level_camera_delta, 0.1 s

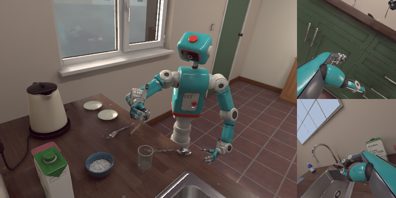R 12 352 543, 64 9 -76, -75 -12 -65, 0, tips 10 27 81, 16 35 82, 5 36 82, -7 28 37, -14 28 34. L 370 783 837, -99 10 9, 9 -2 100, 63, tips 10 8 81, 14 -69 82, 3 -70 83, -8 -70 80, -19 -69 68. Camera 1497, 3 46 89, 100 -6 0

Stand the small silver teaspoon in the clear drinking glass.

R514500490493497493501t502511496i497492497m499494496r500500500l500500500 L500500500
